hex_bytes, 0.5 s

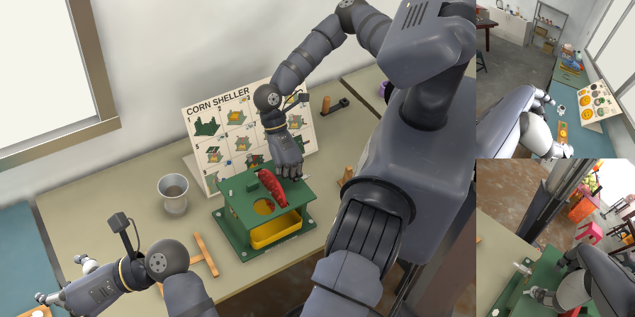R 144 1094 888, 0 100 1, 49 1 -87, 25, tips 30 18 124, 15 72 125, 6 43 74, -10 40 66, -22 39 60. L -311 851 445, -69 53 49, 58 0 81, 51, tips 15 -2 125, 15 -93 125, 6 -44 74, -10 -40 66, -22 -39 60. Base. Camera 2071, 1 76 65, 100 -1 0

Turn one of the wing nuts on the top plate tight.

9C175480B800800800DEB77C80580B80080080080080080080080080080080080080080080080080080076A8008008008008008008008008008008008008008008007FF800805
